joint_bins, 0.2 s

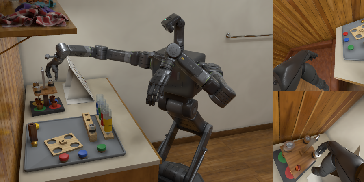R joints 102 78 -85 74 51 -99 82, 421 -689 1028, 3 0 -100, -6 -100 0, 53, tips 15 13 125, 24 81 125, 6 81 125, -10 41 66, -22 40 59. L joints 93 34 -52 105 63 -110 56, 499 148 1135, -1 0 -100, -100 0 1, 96, tips 15 12 123, 21 -106 124, 4 -106 125, -13 -107 122, -28 -104 102. Torso joints 264. Base. Camera 1539 786 1665, -75 -54 -38, -59 81 1

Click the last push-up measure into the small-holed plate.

122 128 131 157 132 121 140 141 128 128 128 128 128 128 128 128 128 128 128 128 128 128 128 128 128 128 128 128 128 128 255 128 128 128 128 128 128 128 128 128 128 128 128 128 128 128 128 128 128 128
